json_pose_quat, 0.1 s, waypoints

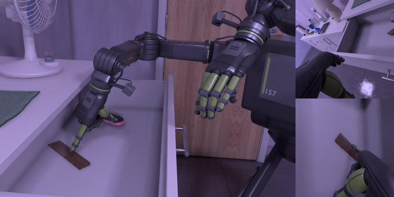R 523 -354 52, -40 -24 -88, 91 -1 -41, 83, tips 19 -13 123, 27 144 96, 5 26 94, -8 23 88, -22 25 80. L 426 -16 229, 0 0 -100, -100 0 0, 96, tips 15 12 123, 21 -106 124, 4 -106 125, -13 -107 122, -28 -104 102. Camera 907 298 443, -62 -70 -35, -76 65 4
{"right": {"position": [0.523, -0.354, 0.052], "rotation": [0.064, -0.670, -0.701, 0.234], "gripper": 0.083, "thumb": [0.019, -0.013, 0.123], "index": [0.027, 0.144, 0.096], "middle": [0.005, 0.026, 0.094], "ring": [-0.008, 0.023, 0.088], "little": [-0.022, 0.025, 0.080]}, "left": {"position": [0.426, -0.016, 0.229], "rotation": [0.000, -0.707, 0.707, 0.001], "gripper": 0.096, "thumb": [0.015, 0.012, 0.123], "index": [0.021, -0.106, 0.124], "middle": [0.004, -0.106, 0.125], "ring": [-0.013, -0.107, 0.122], "little": [-0.028, -0.104, 0.102]}}

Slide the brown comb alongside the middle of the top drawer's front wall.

{"right": {"position": [0.523, -0.356, 0.051], "rotation": [0.064, -0.671, -0.701, 0.234], "thumb": [0.019, -0.013, 0.124], "index": [0.027, 0.145, 0.095], "middle": [0.005, 0.026, 0.088], "ring": [-0.008, 0.023, 0.081], "little": [-0.025, 0.025, 0.074]}}
